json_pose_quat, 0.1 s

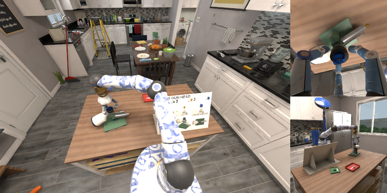R 493 318 180, 0 0 -100, -75 -66 0, 58, tips 0 -37 146, 32 19 146, -32 18 147. Base. Head -10 45. Camera 20 137 745, 70 -12 -71, -17 -98 0
{"arm": {"position": [0.493, 0.318, 0.180], "rotation": [0.000, 0.912, -0.410, 0.000], "gripper": 0.058, "thumb": [0.000, -0.037, 0.146], "index": [0.032, 0.019, 0.146], "middle": [-0.032, 0.018, 0.147]}, "base": [0.000, 0.000, 0.000], "head": [-0.174, 0.787]}

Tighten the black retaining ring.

{"arm": {"position": [0.492, 0.318, 0.180], "rotation": [0.000, 0.932, -0.362, 0.000], "index": [0.033, 0.019, 0.146]}}
